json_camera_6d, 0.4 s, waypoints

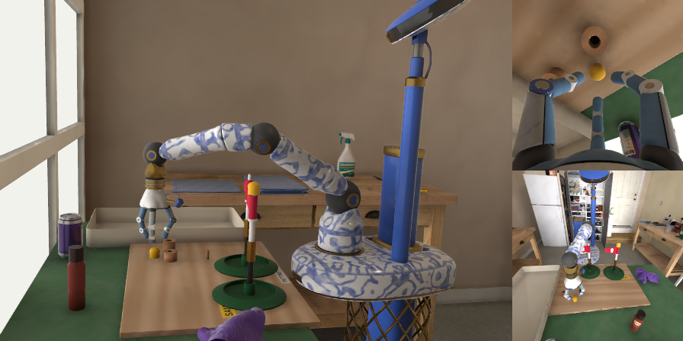R -310 199 1528, -4 99 15, -85 5 -53, 46, tips 0 -31 146, 27 16 147, -27 15 147. Base. Camera 521, 4 -99 -15
{"arm": {"position": [-0.310, 0.199, 1.528], "rotation": [0.528, 0.151, -0.836, -0.848, 0.045, -0.528], "gripper": 0.046, "thumb": [0.000, -0.031, 0.146], "index": [0.027, 0.016, 0.147], "middle": [-0.027, 0.015, 0.147]}, "base": [0.000, 0.000, 0.000]}

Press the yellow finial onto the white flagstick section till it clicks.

{"arm": {"position": [-0.311, 0.232, 1.534], "rotation": [0.527, 0.151, -0.836, -0.849, 0.045, -0.527], "gripper": 0.035, "thumb": [0.000, -0.023, 0.146], "index": [0.020, 0.012, 0.147], "middle": [-0.020, 0.011, 0.147]}, "base": [0.000, 0.000, 0.000]}
